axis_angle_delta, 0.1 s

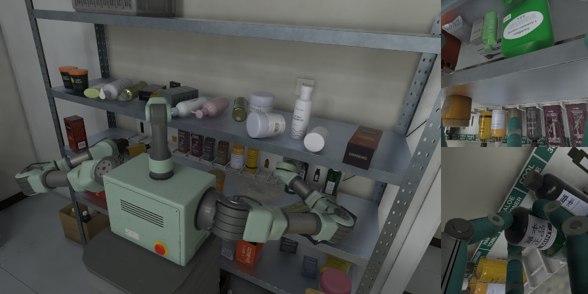R 688 -269 1172, 98 -1 -21, -21 0 -98, 31, tips 0 -10 146, 27 15 153, -25 15 152. L 326 394 1026, 46 -24 -85, 2 96 -27, 142, tips 0 82 147, 71 -41 147, -71 -41 147. Base. Camera -490 -422 1766, 81 38 -44, 45 -89 5

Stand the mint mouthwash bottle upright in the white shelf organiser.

right position: -0.1 0.0 0.6; rotation: -0.41 -0.91 -0.11 0.1; gripper: 1.6; thumb: 0.0 0.5 -0.3; index: -1.4 -0.7 -0.4; middle: 1.4 -0.7 -0.4
left position: -0.1 0.0 0.0
base: 0.0 0.0 0.0
